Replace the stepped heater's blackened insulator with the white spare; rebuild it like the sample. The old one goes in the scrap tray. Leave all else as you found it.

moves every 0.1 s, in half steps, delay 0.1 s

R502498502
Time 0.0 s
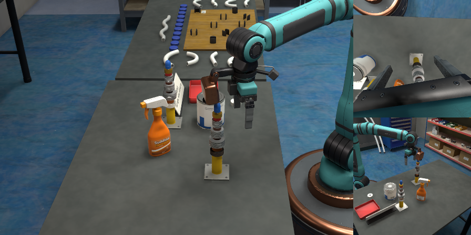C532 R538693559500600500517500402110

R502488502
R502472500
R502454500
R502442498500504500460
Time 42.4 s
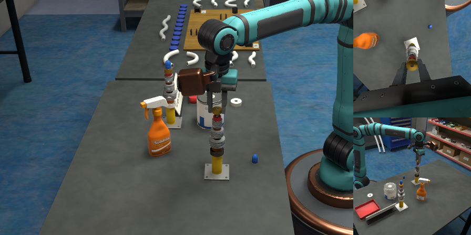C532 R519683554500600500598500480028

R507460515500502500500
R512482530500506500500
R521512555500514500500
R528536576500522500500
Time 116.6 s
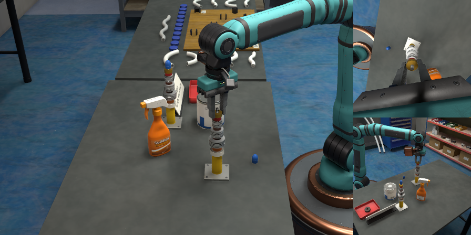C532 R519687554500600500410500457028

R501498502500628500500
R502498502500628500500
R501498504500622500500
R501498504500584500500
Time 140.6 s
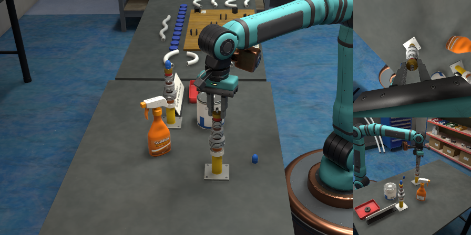C532 R519688554500600500410500543028

hold
hold
hold
hold
R501482502
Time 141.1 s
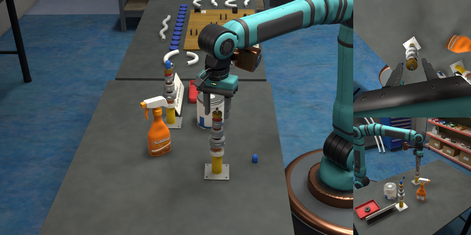C532 R519688554500600500410500543050

R501466502
R502456504
R504460504
R513480518
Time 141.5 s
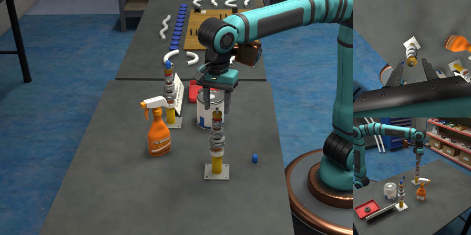C532 R519683554500600500410500543050

R525506532
R541536551
R554560556500496500500
R564578549500492500500
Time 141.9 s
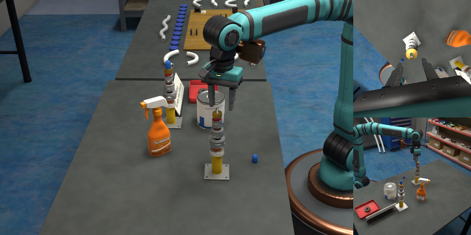C532 R523685560500600500410500543050

R564590534500488500500
R565598517500484500500
R565600506500482500500
R566600500500480500500
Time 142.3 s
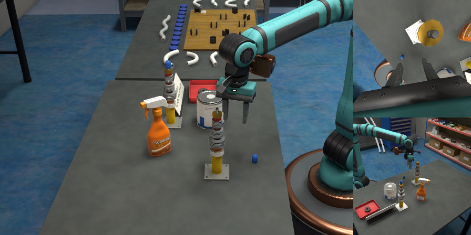C532 R535702566500600500407500536050

R568598502500480500500
R565596507500482500500
R558590513500486500500
R540576513
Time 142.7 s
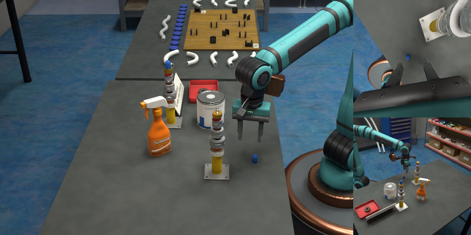C532 R547721566500600500403500524050

R523556509500496500500
R509532502
R502512502
hold
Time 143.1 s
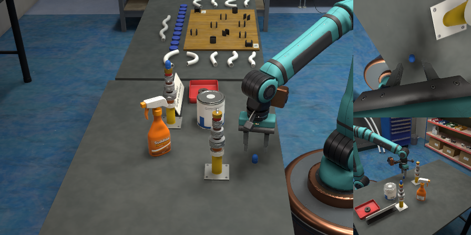C532 R551731567500600500402500522050

hold
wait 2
R502508502
R502520502
R502536502
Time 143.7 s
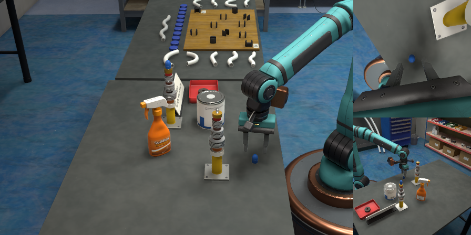C532 R551731567500600500402500522050

R502546502
R502544502
R502534502
R502518502
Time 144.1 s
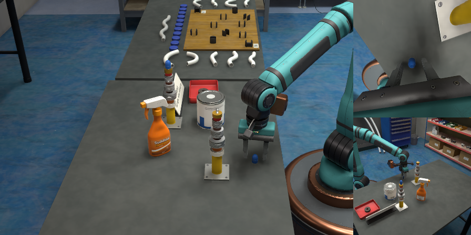C532 R551739567500600500402500522050

hold
hold
hold
R502498502500500500460
R502498502500500500460
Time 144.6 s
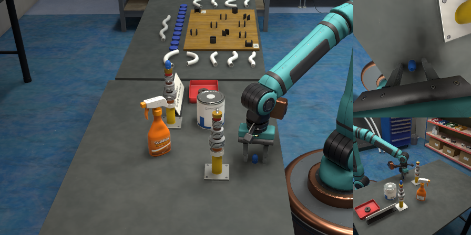C532 R551742567500600500402500522050

R502498502500500500460
hold
hold
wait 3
R500480500
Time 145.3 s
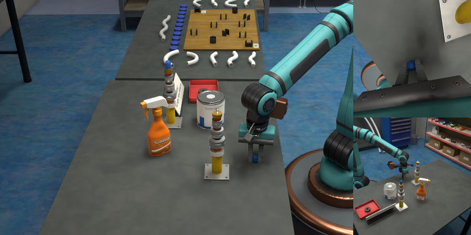C532 R551742568500600500402500522018

R498462498
R487432497
R474414493
R461398492500502500500
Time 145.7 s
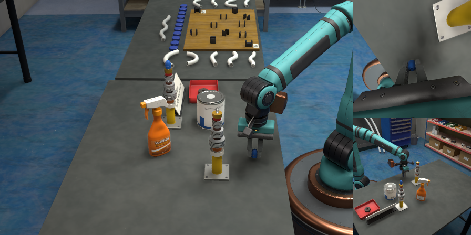C532 R549734567500600500402500522018

R456392493
R454388498500502500500
R457386502500504500500
R460386505
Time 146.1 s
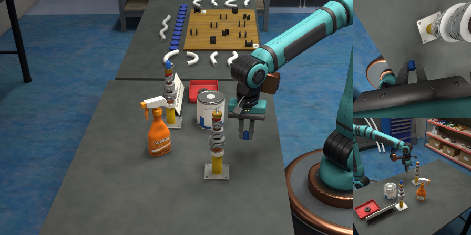C532 R541714566500600500403500523018

R461386508500504502500
R457388503
R452390492
R445400473500498500500
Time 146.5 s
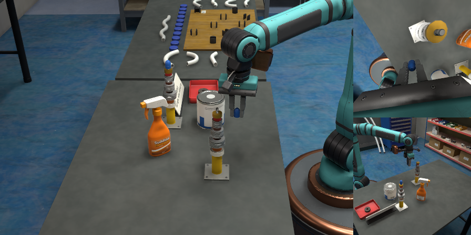C532 R534694566500600500403500525018

R441412458
R440430448500496500500
R447450448500496500500
R462476461498496501500
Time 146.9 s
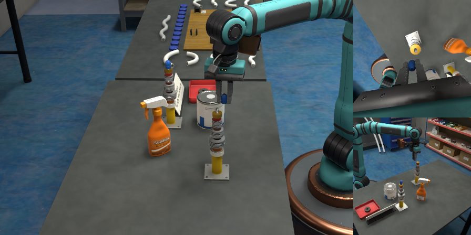C532 R523679559500600501403500523018

R477498477
R491506490
hold
hold
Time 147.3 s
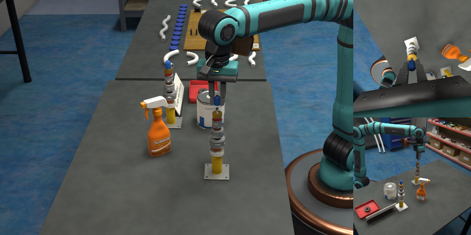C532 R519678554500600500402500522018

hold
R501510504
R501524504
R503530503
R503526504
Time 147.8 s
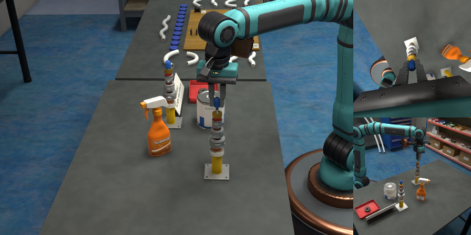C532 R518680554500600500402500522018

R502514502
hold
R502500502
hold
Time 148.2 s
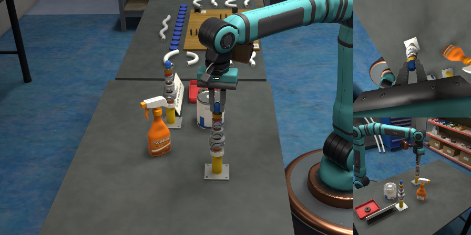C532 R519683554500600500402500522018

hold
R500506502
R500512502
R500518502
R500522502
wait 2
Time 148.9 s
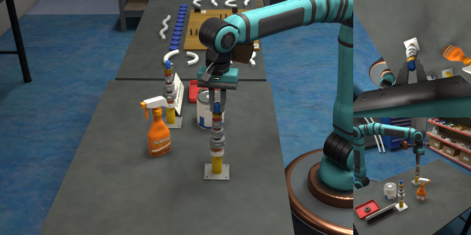C532 R519684554499600499402500522018

hold
R500514502
R500508502
R500502502
R500496502
R502494502
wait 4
R500494502500500500529
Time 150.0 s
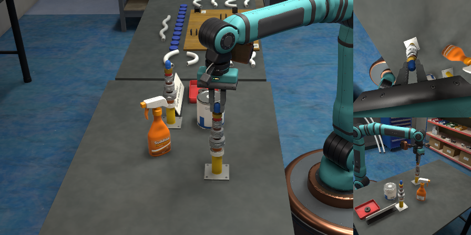C532 R519684554500600500402500522018

hold
hold
R502498502
hold
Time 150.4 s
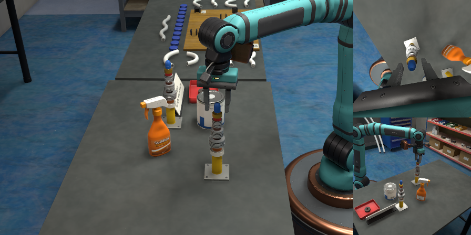C532 R519683554500600500402500522047

hold
R502480502
R502460502
R502442500
R500434490500500500540
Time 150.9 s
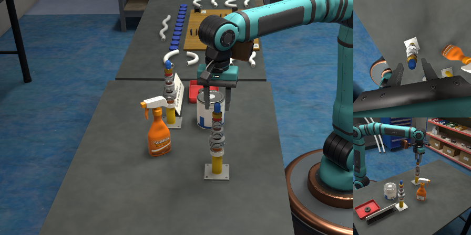C532 R519681554500600500402500522047

R494434462500500500540
R490438433500500500540
R482452406500500500530
R478462398
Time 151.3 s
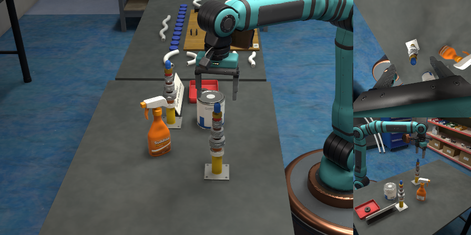C532 R518669548500600500402500522098

R478476411
R484484434
R493490465
hold
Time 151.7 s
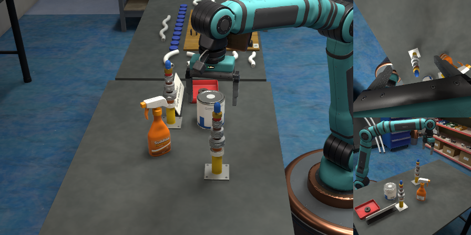C532 R514664531500600500402500522110

hold
hold
hold
hold
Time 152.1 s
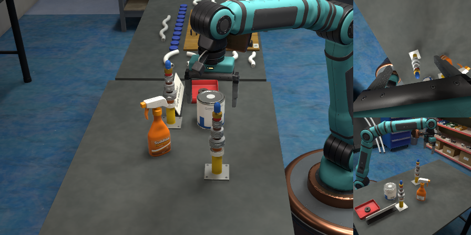C532 R513663530500600500402500522110

hold
hold
hold
hold
